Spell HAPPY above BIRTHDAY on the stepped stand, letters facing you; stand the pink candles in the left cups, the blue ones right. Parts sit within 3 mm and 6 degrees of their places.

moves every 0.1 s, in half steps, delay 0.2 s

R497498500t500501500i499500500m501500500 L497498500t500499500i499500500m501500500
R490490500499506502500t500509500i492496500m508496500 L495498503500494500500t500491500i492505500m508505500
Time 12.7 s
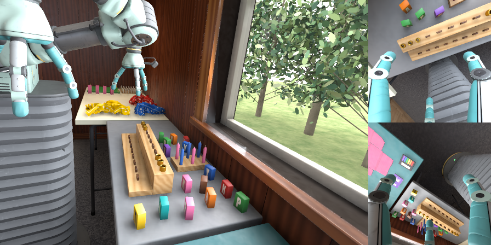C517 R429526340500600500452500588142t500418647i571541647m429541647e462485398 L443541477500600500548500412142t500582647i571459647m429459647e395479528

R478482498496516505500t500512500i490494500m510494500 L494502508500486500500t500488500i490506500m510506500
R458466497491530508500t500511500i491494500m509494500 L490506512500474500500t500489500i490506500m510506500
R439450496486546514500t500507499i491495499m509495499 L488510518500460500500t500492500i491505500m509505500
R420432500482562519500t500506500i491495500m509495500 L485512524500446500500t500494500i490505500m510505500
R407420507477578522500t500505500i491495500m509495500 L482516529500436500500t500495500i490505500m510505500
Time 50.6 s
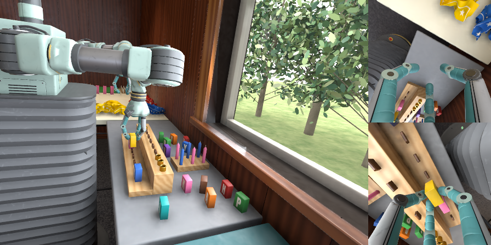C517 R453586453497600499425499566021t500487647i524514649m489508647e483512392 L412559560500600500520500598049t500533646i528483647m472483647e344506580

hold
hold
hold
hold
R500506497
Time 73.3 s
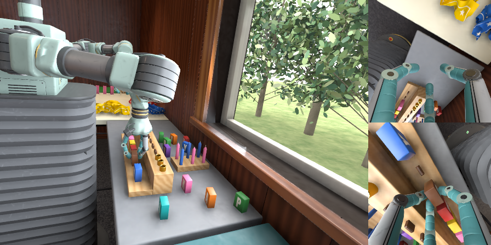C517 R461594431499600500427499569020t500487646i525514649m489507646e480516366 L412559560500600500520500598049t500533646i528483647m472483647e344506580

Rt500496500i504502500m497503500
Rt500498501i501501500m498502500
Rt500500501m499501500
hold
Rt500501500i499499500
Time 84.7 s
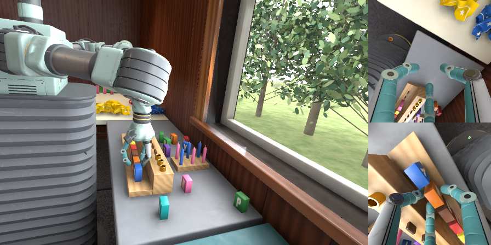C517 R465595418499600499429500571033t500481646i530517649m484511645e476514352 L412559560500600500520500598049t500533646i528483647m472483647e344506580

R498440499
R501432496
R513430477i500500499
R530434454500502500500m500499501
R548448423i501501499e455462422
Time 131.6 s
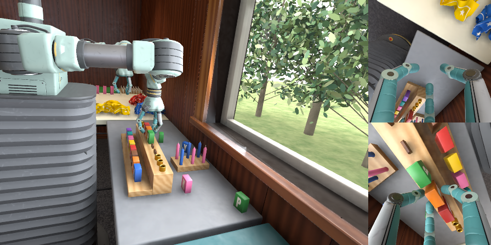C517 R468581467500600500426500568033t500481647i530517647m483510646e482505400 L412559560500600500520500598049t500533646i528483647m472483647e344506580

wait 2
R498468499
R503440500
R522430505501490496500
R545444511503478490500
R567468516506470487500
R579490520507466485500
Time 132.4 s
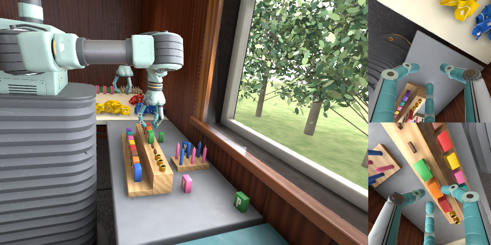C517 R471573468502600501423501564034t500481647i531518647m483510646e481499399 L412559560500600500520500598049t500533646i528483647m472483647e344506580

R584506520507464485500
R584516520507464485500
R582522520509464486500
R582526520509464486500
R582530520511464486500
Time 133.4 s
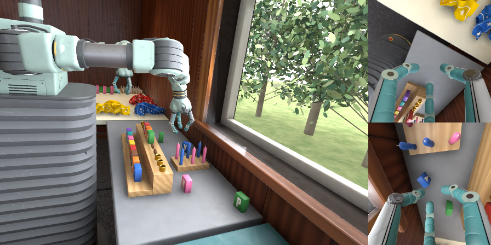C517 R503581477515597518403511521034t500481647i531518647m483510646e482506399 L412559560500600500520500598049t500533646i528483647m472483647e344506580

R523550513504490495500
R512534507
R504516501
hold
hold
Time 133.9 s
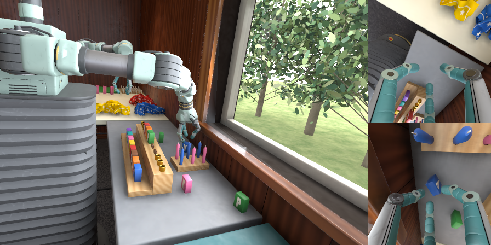C517 R509590480516596522402514513034t500481647i531518647m483510646e482514402 L412559560500600500520500598049t500533646i528483647m472483647e344506580

hold
hold
R500510503
R502522507
R504534508
R504536508
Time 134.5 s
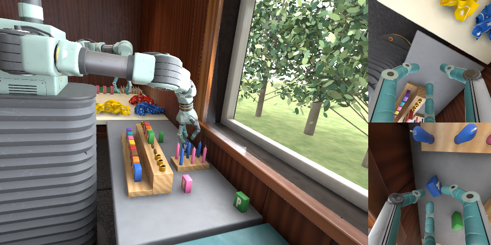C517 R509591481516596522402514513034t500481647i531518647m483510646e482514402 L412559560500600500520500598049t500533646i528483647m472483647e344506580

R503532505
R503524503501500498500
R502514501
hold
hold
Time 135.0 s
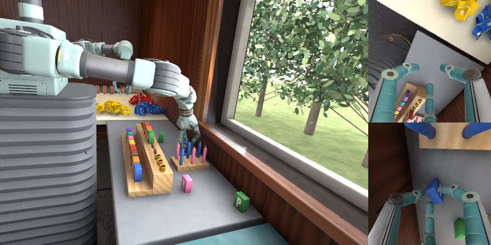C517 R510598483516596522402514513034t500481647i531518647m483510646e481520405 L412559560500600500520500598049t500533646i528483647m472483647e344506580

hold
Rt500506500i495497500m503498500
Ri496498501
Rm503498500
Ri496498501m503498500
Ri495497500
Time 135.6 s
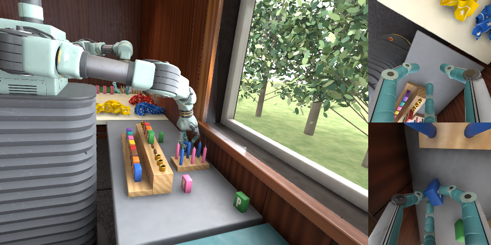C517 R511599483517596522402514513025t500486647i527516648m486509646e481520405 L412559560500600500520500598049t500533646i528483647m472483647e344506580

hold
Ri495497500m503498500
Rm504499500
Ri495497499
Rt500501499m505500499
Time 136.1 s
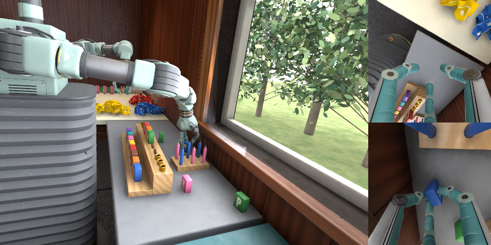C517 R511599483517596522402514513022t500486647i525515649m487506647e481520405 L412559560500600500520500598049t500533646i528483647m472483647e344506580

Rm505501499
Rm505501498
hold
hold
R493470489
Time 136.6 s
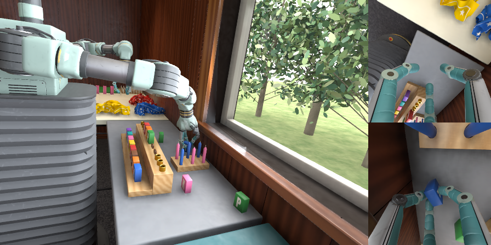C517 R511599483517596522402514513021t500486646i526514649m489506647e481520405 L412559560500600500520500598049t500533646i528483647m472483647e344506580

R486442479499504502500
R473412457496516505500
R459398436494526508500e509420451
R449400414492534509500e506414435
R441410398491536511500
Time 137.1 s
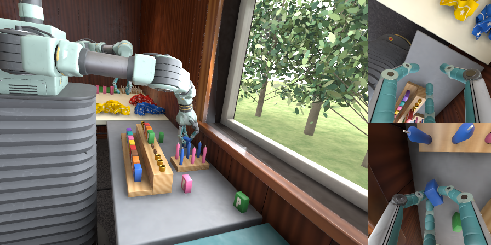C517 R507588478516597520403513519020t500487646i526514649m490506646e482512400 L412559560500600500520500598049t500533646i528483647m472483647e344505580

R435426387490538512500
R431438379490538512500
R429450375490540512500
R427464371491540514500
R427476368491540514500
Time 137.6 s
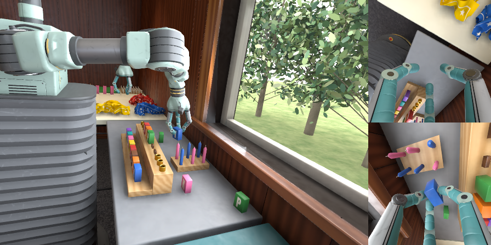C517 R495573456513599510410508543020t500487646i526514649m490506646e482498382 L412559560500600500520500598049t500533646i528483647m472483647e344506580

R427490371493538515500
R437510387494534513500
R450528413496526512500
R469530443496516507500
R483524470
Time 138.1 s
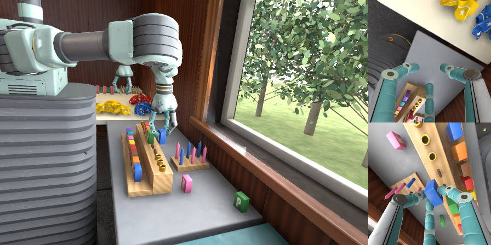C517 R482572433506600504423503563020t500487646i526514649m490506646e478497362 L412559560500600500520500598049t500533646i528483647m472483647e344506580

R493514489499504502500
hold
hold
hold
hold
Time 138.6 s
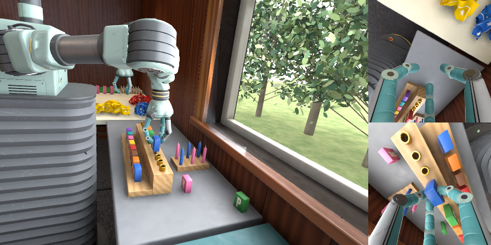C517 R480576430505600502425502566020t500487646i526514649m490506646e478500360 L412559560500600500520500598049t500533646i528483647m472483647e344506580

R498500499498502499500
R497502500497506495500
R496506502
R496508499
R497512497
R497516497
R497516497
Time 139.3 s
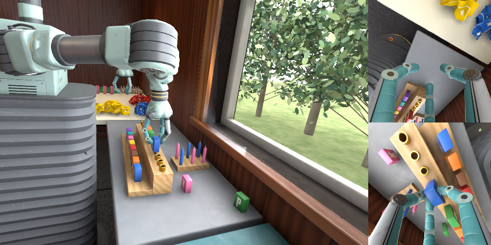C517 R480577430507600500427505568020t500487646i526514649m490506646e478500362 L412559560500600500520500598049t500533646i528483647m472483647e344506580

R498516499
hold
hold
hold
Rt500495500i504502500m496502500
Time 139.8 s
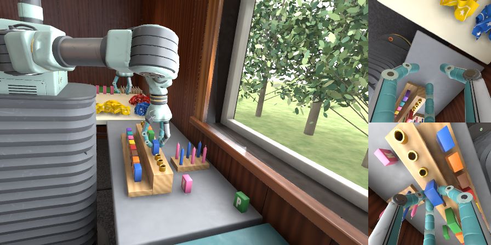C517 R480580430507600500427505568020t500487646i525514649m490506646e479502362 L412559560500600500520500598049t500533646i528483647m472483647e344506580

Rt500495499i505503500
Rt500495499i505503500
Rt500498500m497502500
Ri501501499m496502500
Rt500500501
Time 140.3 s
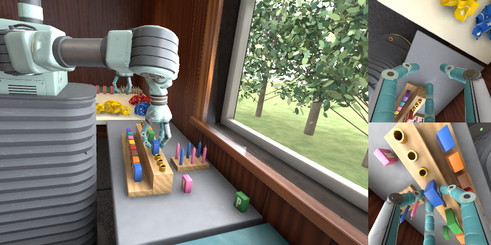C517 R480581430507600500427505568031t500481645i531517649m486508646e479502362 L412559560500600500520500598049t500533646i528483647m472483647e344506580

Rt500500501i501501499m498501501
Ri500501499
hold
Ri500500499
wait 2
R500470497
R506444492
R533430475501498496500e484452469
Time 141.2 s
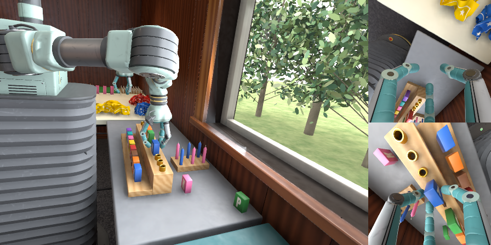C517 R480581430507600500427505568034t500481647i531518647m483510647e479502362 L412559560500600500520500598049t500533646i528483647m472483647e344506580

R565434452502496494500
R593454434505496491500
R609476421505494491500
R617494417503494490500
R618504416503494490500
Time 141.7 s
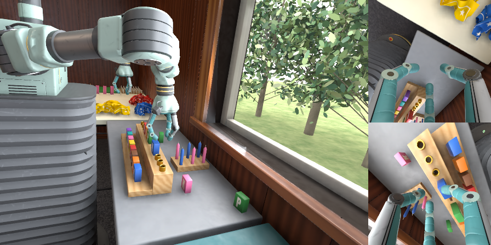C517 R490570423510599502426506567034t500481647i531518647m483510647e474495352 L412559560500600500520500598049t500533646i528483647m472483647e344506580

R620512417504494488500
R618518418504494488500
R618524418504494488500
R618528418504494488500e496524486
R619534421504494488500
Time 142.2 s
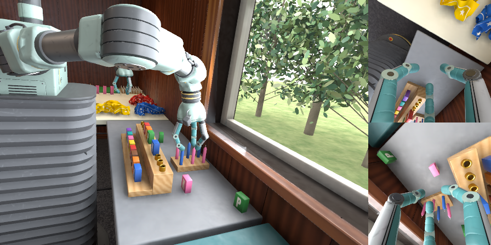C517 R512571409516599505424509564034t500481647i531518647m483510647e471498344 L412559560500600500520500598049t500533646i528483647m472483647e344506580

R617538423504496488500
R615546426504496488500
R610554432504496488500
R594558448503496490500
R572560463502496491500
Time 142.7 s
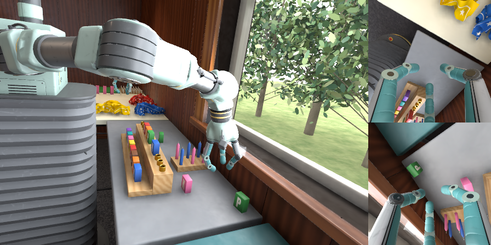C517 R538579393523597510422512561034t500481647i531518647m483510647e472506344 L412559560500600500520500598049t500533646i528483647m472483647e344506580

R545546480
R522532492501498496500
hold
hold
hold
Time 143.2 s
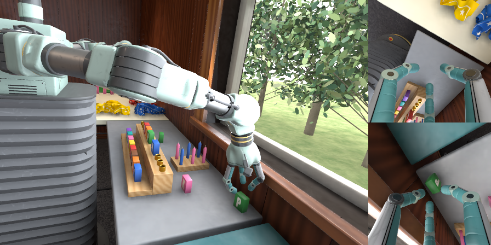C517 R551589387526596512421514560034t500481647i531518647m483510647e474513349 L412559560500600500520500598049t500533646i528483647m472483647e344506580

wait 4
R499498502
hold
hold
R497496500
hold
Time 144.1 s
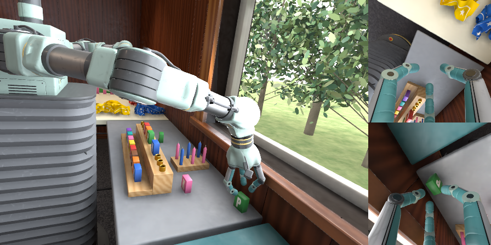C517 R551590387527596512421515560034t500481647i531518647m483510647e474514349 L412559560500600500520500598049t500533646i528483647m472483647e344506580

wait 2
R501510498500502500500
R506524499
R509534502
R507536504
R504532501
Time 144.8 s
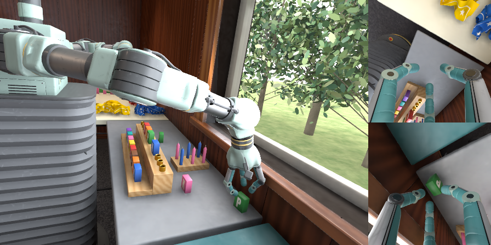C517 R552592387527596512422515560034t500481647i531518647m483510647e475515351 L412559560500600500520500598049t500533646i528483647m472483647e344506580

R503524503
R500514500
hold
R498500499
hold
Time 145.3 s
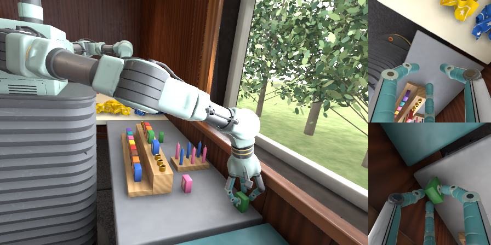C517 R553598388527596512422515560034t500481647i531518647m483510647e476519353 L412559560500600500520500598049t500533646i528483647m472483647e344506580

hold
Rt500506500i495497501m504497500
Ri497498501
Rt500504500i496498501m505497499
Ri495497500
Ri495497500
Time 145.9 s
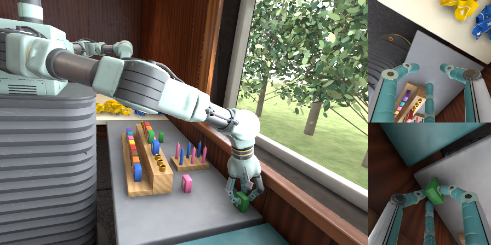C517 R553598388527596512422515560026t500486647i528516648m486508647e476519353 L412559560500600500520500598049t500533646i528483647m472483647e344506580

Ri495497500
Ri495497500m502500500
Rt500501500i494497499m503500500
Rm504501500
Rt500502499m505501499
hold
